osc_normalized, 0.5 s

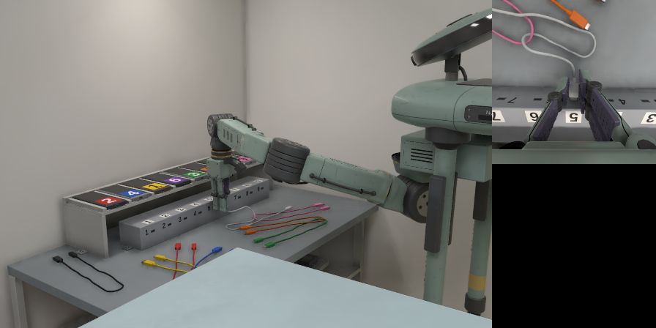R 774 163 61, 1 0 -100, -12 99 0, 15. Base. Camera -376 1259 570, 67 -70 -23, -73 -69 -2

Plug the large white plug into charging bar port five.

[0.088, 0.012, -0.002, 0.000, 0.000, 0.000, 0.99, 0.000, 0.000, 0.000]
